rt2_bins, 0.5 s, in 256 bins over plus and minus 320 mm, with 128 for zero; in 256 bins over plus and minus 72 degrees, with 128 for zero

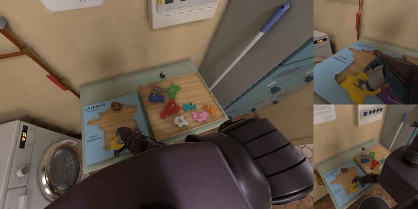R 284 124 939, 1 53 -85, 100 3 3, 12, tips 13 22 104, 13 57 105, 5 37 59, -8 34 53, -19 34 48. Camera 109 -23 1545, 43 -15 -89, -34 -94 0

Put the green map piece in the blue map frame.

0 147 85 132 129 130 92 216 128 128 128 128 128 128 128 128 129 128 128 129 128 128 128
